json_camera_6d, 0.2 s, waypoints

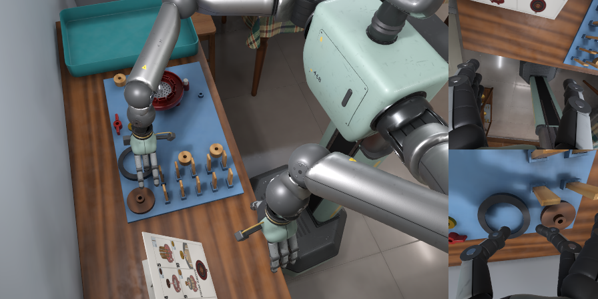R -259 31 1196, -14 55 82, 26 82 -51, 39, tips 0 -29 145, 23 102 129, 0 27 147, -23 102 129. L 103 196 857, -4 49 87, -40 -80 44, 126, tips 0 76 145, 23 -74 147, 0 -74 147, -23 -74 147. Base. Camera 1183, 4 -49 -87
{"right": {"position": [-0.259, 0.031, 1.196], "rotation": [0.956, -0.139, 0.258, 0.256, 0.824, -0.506], "gripper": 0.039, "thumb": [0.000, -0.029, 0.145], "index": [0.023, 0.102, 0.129], "middle": [0.000, 0.027, 0.147], "ring": [-0.023, 0.102, 0.129]}, "left": {"position": [0.103, 0.196, 0.857], "rotation": [-0.915, 0.331, -0.230, -0.401, -0.804, 0.440], "gripper": 0.126, "thumb": [0.000, 0.076, 0.145], "index": [0.023, -0.074, 0.147], "middle": [0.000, -0.074, 0.147], "ring": [-0.023, -0.074, 0.147]}, "base": [0.000, 0.000, 0.000]}

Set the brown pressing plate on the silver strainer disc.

{"right": {"position": [-0.266, 0.081, 1.184], "rotation": [0.921, -0.274, 0.276, 0.378, 0.799, -0.468], "gripper": 0.040, "thumb": [0.000, -0.029, 0.145], "index": [0.023, 0.102, 0.129], "middle": [0.000, 0.028, 0.147], "ring": [-0.023, 0.102, 0.129]}, "left": {"position": [0.103, 0.197, 0.857], "rotation": [-0.915, 0.331, -0.229, -0.401, -0.804, 0.439], "gripper": 0.126, "thumb": [0.000, 0.076, 0.145], "index": [0.023, -0.074, 0.147], "middle": [0.000, -0.074, 0.147], "ring": [-0.023, -0.074, 0.147]}, "base": [0.000, 0.000, 0.000]}
